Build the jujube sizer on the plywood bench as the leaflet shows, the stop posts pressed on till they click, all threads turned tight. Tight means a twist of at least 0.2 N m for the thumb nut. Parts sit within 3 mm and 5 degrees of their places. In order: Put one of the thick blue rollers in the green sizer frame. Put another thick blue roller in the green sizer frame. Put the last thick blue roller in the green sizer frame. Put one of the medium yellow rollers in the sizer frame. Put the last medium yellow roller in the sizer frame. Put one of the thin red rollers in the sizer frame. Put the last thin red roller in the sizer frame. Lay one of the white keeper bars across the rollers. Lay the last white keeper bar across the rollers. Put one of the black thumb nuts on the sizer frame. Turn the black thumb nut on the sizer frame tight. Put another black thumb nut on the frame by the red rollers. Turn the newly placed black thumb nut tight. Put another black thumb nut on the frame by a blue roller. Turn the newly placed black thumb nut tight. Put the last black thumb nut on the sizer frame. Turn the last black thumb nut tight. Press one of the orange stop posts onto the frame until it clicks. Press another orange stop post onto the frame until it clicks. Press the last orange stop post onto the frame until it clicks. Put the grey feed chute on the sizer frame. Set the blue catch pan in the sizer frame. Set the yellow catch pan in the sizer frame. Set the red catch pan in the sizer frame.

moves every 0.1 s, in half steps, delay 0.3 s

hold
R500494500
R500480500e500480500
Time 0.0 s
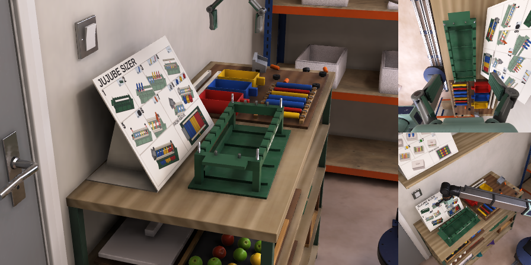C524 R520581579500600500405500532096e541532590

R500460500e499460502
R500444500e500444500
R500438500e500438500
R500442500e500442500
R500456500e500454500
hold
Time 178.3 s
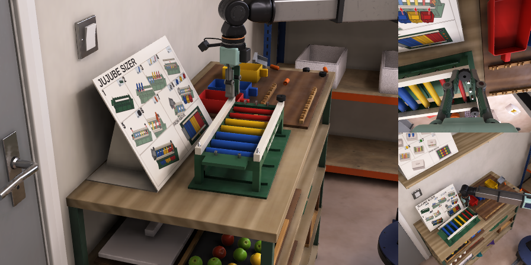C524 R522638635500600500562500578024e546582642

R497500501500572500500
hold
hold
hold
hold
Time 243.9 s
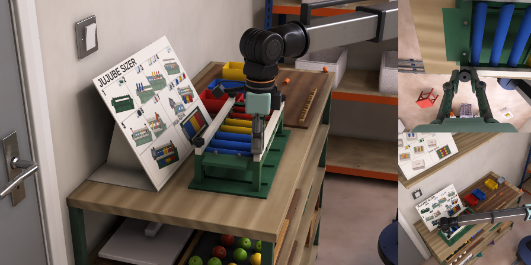C524 R531638544500600500541500591024e551581559

R502500501500654500500
R500500500500654500500
R500500500500650500500
R500500500500634500500
R500500500500612500510
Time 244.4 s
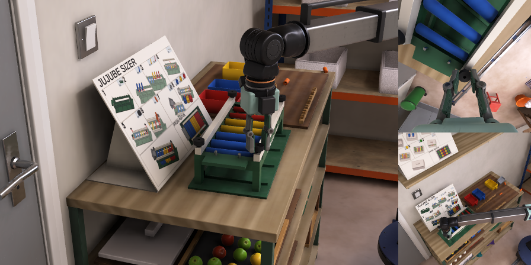C524 R532638544500600500599500512024e551582559

R500500500500574500500
hold
hold
hold
hold
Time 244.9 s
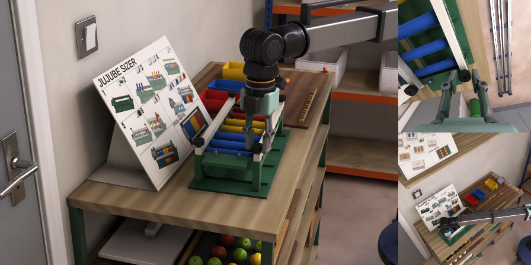C524 R532638544500600500579500439034e551582559

hold
R500500500500474500500
R500500500500444500500
R500500500500406500500
R500500500500378500500
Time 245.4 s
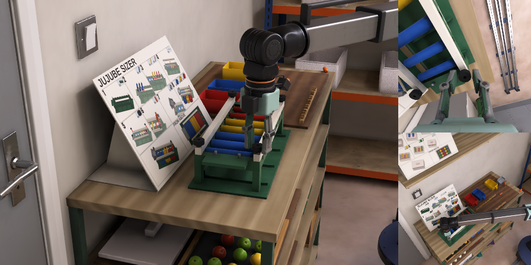C524 R532638544500600500578500438034e551582559

R500500500500360500500
R500500500500352500500
R500500500500348500500
R500500500500346500500
R500500500500346500500
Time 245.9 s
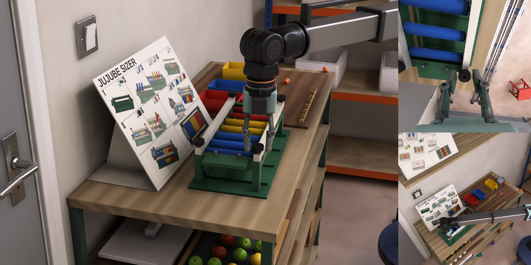C524 R532638544500600500600500510034e551582559

R500500500501346498500
R500500500501346498500
R500500500501346498500
R500500500500346500500
R500500500500346500500
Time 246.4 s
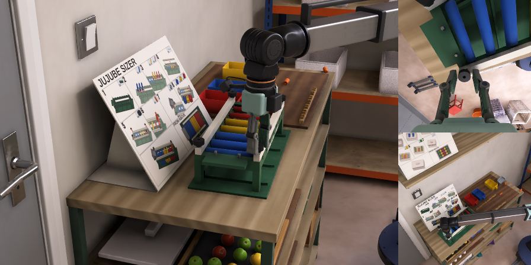C524 R532638544500600500542500591034e551582559

R500500500500346500500
R500500500500346500500
R500500500500348500500
R500500500500348500500
R500500500500346500500
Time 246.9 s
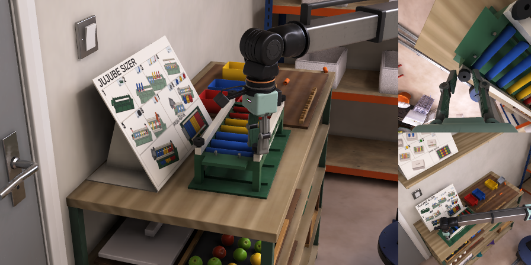C524 R532638544500600500443500582034e551582559

R500500500500346500500
R500500500500346500500
R500500500500346500500
R500500500500346500500
R500500500500346500500
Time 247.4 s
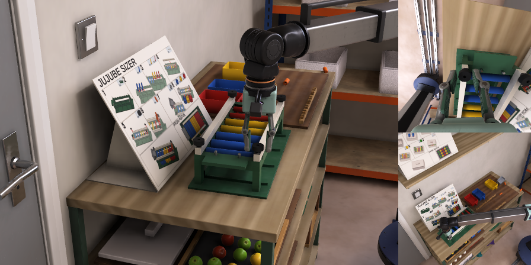C524 R532638544500600500400500494034e551582559

R500500500500346500500
R500500500500348500500
R500500500500348500500
R500500500500350500466
R500500500500366500500
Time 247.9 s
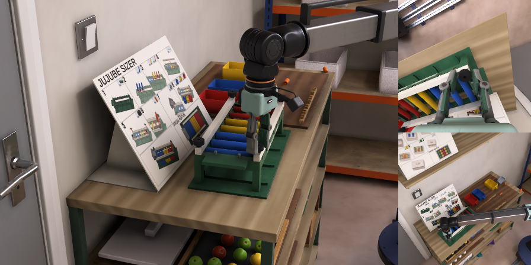C524 R532638544500600500455500411034e551582559

R500500500500394500500
R500500500500452500500
R500500500500514500500
R500500500500576500500
R500500500500618500500
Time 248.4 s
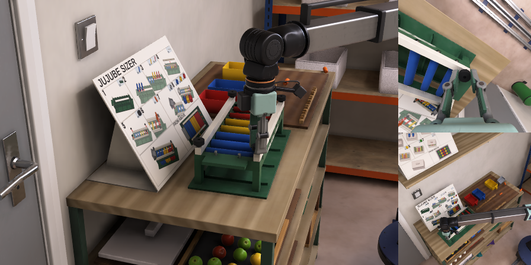C524 R532638544500600500534500406024e551582559

R500500500500640500500
R500500500500648500500
R500500500500652500500
R500500500500654500500
R500500500500654500500
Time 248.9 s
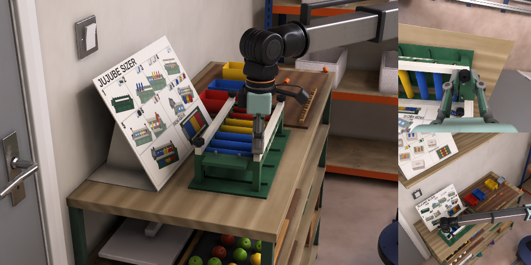C524 R532638544500600500466500406024e551582559

R500500500500654500500
R500500500500654500500
R499500502500654500500
R501500503500654500500
R502500501500654500500
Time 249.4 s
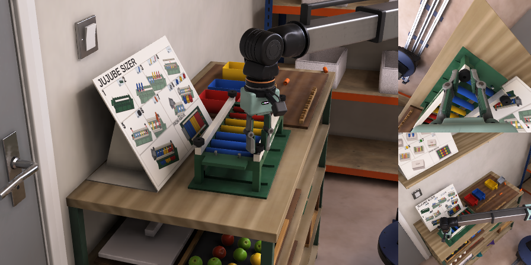C524 R532638544500600500402500481024e551582559

R502500501500654500500
R502500501500654500500
R502500501500654500500
R502500501500654500500
R502500501500654500500
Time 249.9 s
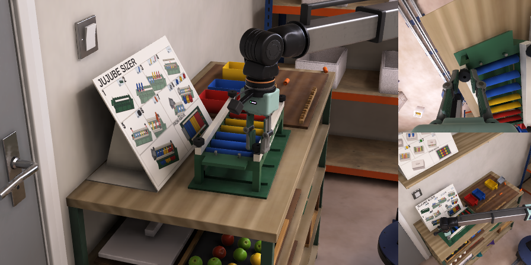C524 R531638544500600500442500582024e551582559

R502500501500652500500
R502500501500652500500
R502500501500654500500
R502500501500654500500
R502500501500654500500
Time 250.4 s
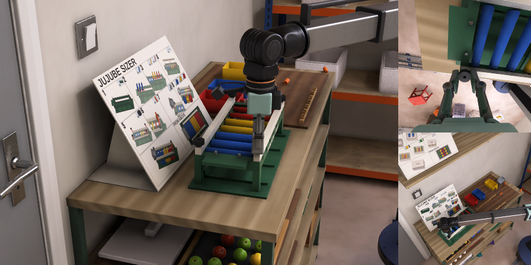C524 R531638544500600500530500595024e551582559

R502500501500654500500
R502500501500654500500
R500500500500654500500
R500500500500650500500
R500500500500634500500
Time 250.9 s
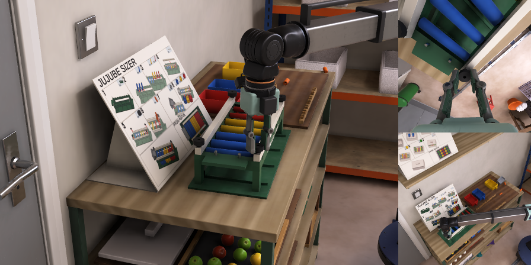C524 R532638544500600500598500522024e551582559

R500500500500610500510
R500500500500574500500
hold
hold
hold
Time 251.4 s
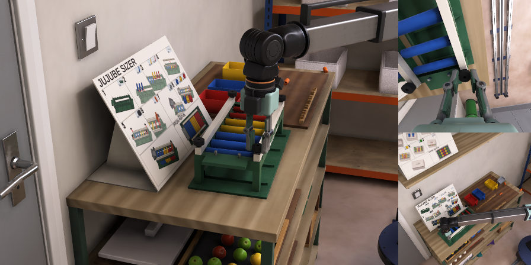C524 R532638544500600500581500441034e551582559

hold
hold
R500500500500474500500
R500500500500444500500
R500500500500406500500
R500500500500378500500
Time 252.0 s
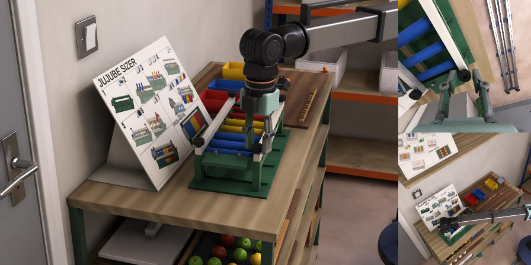C524 R532638544500600500577500436034e551582559

R500500500500360500500
R500500500500350500500
R500500500500348500500
R500500500500346500500
R500500500500346500500
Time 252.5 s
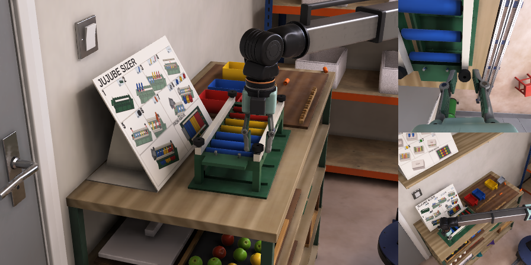C524 R532638544500600500600500500034e551582559

R500500500500346500500
R500500500501346498500
R500500500501346498500
R500500500500346500500
R500500500500348500500
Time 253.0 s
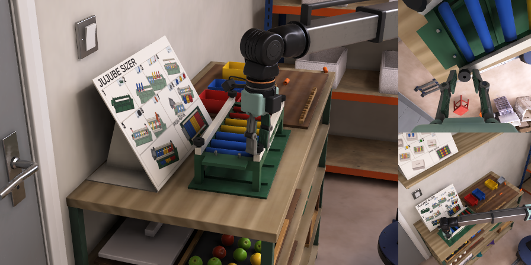C524 R532638544500600500551500586034e552582559

R500500500500348500500
R500500500500346500500
R500500500500346500500
R500500500500346500500
R500500500500346500500
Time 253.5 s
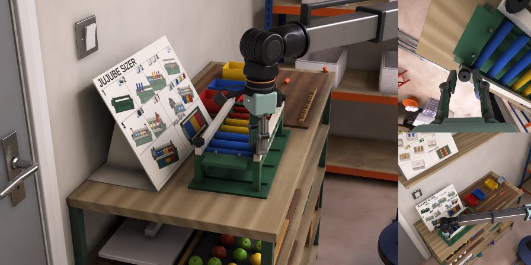C524 R532638544500600500453500588034e551582559

R500500500500346500500
R500500500500346500500
R500500500500346500500
R500500500500346500500
R500500500500348500500
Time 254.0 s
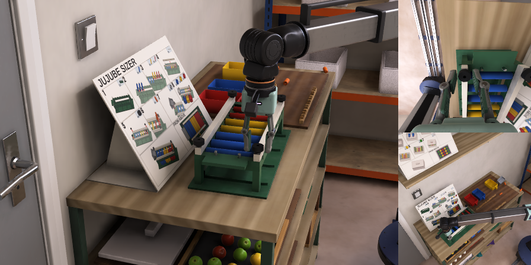C524 R532638544500600500400500504034e551582559

R500500500500348500500
R500500500500346500500
R500500500500346500500
R500500500500350500466
R500500500500366500500
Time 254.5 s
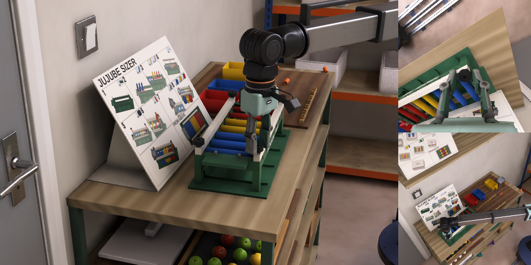C524 R532638544500600500445500416034e551582559

R500500500500394500500
R500500500500452500500
R500500500500516500500
R500500500500576500500
R500500500500616500500
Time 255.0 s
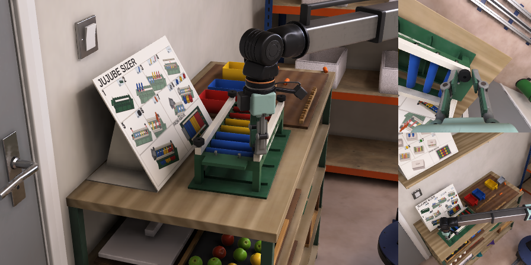C524 R532638544500600500532500405024e551582559

R500500500500640500500
R500500500500648500500
R500500500500652500500
R500500500500654500500
R500500500502654501500
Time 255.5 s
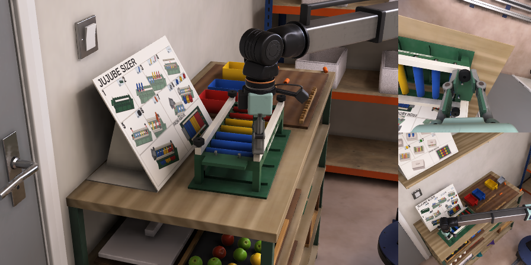C524 R532638544500600500475500403024e551582559

R500500500502654501500
R500500500502654501500
R500500500500654500500
R502500501500654500500
R502500501500654500500
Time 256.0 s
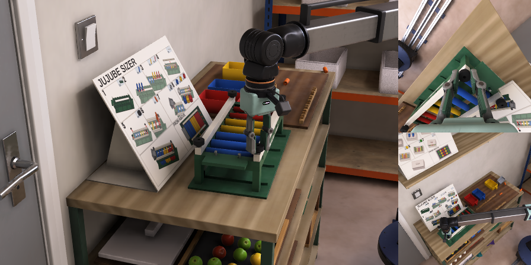C524 R532638544500600500404500471024e551582559

R502500501500654500500
R502500501500654500500
R502500501500654500500
R502500501500654500500
R502500501500654500500
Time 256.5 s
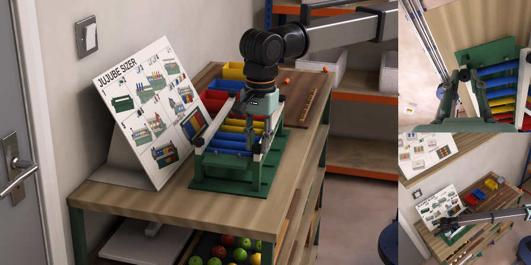C524 R531638544500600500427500568024e551582559

R502500501500654500500
R502500501500654500500
R502500501500654500500
R502500501500652500500
R502500501500652500500
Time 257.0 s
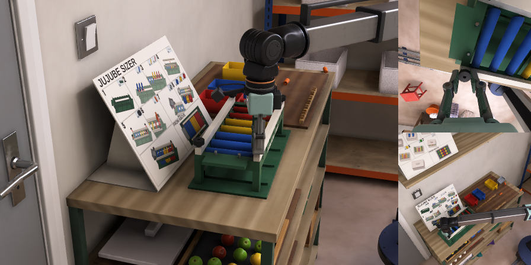C524 R531638544500600500521500598024e551582559

R502500501500654500500
R500500500500654500500
R500500500500654500500
R500500500500650500500
R500500500500634500500
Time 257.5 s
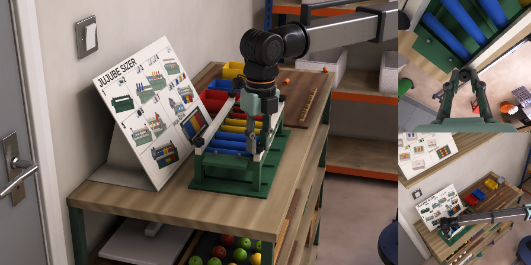C524 R532638544500600500595500532024e551582559

R500500500500612500510
R500500500500574500500
hold
hold
hold
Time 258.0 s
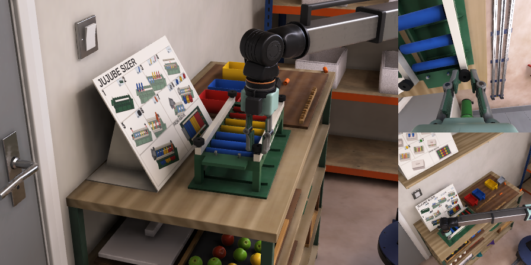C524 R532638544500600500583500445024e551582559

hold
hold
R500500500500474500500
R500500500500446500500
R500500500500410500500
R500500500500382500500
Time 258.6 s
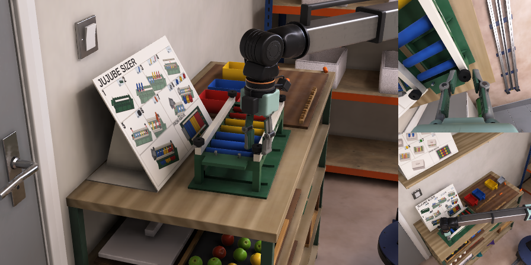C524 R532638544500600500577500436034e551582559

R500500500500364500500
R500500500500356500500
R500500500500354500500
R500500500501354498500
R500500500501352498500
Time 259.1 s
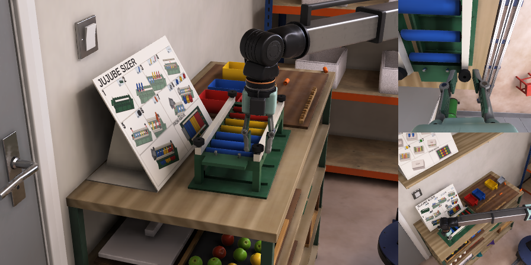C524 R532638544500600500600500497034e552582559

R500500500500352500500
R500500500500352500500
R500500500500352500500
R500500500500352500500
R500500500500352500500
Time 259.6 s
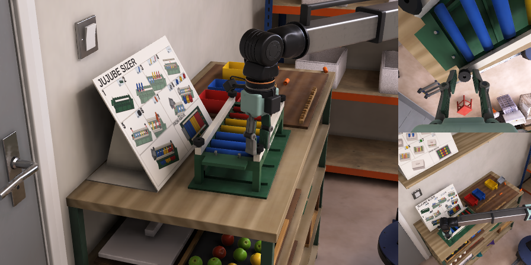C524 R532638544500600500557500582034e551582559

R500500500500352500500
R500500500500352500500
R500500500500352500500
R500500500500352500500
R500500500502352501500
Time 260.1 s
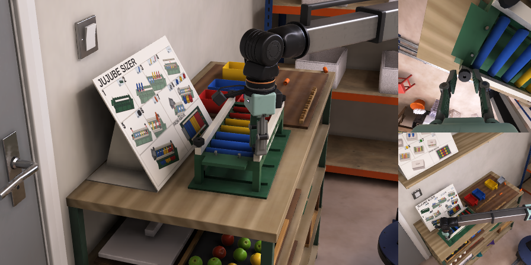C524 R532638544500600500462500592034e551582559

R500500500502352501500
R500500500502352501500
R500500500500352500500
R500500500501352498500
R500500500501352498500
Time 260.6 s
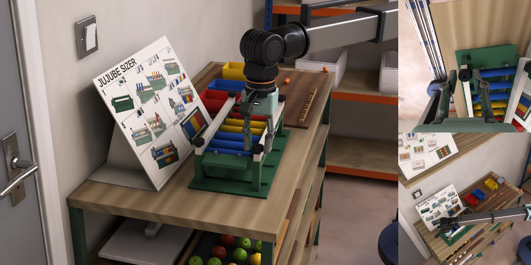C524 R532638544500600500402500518034e552582559

R500500500500352500500
R500500500500356500466
R500500500500372500500
R500500500500398500500
R500500500500454500500
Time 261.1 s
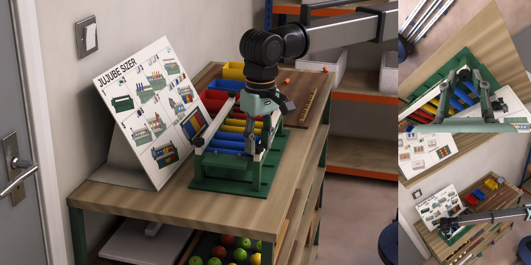C524 R532638544500600500432500427034e551582559

R500500500500514500500
R500502500500574500500
R500502500500612500500
R500502500500634500500
R500500500500644500500
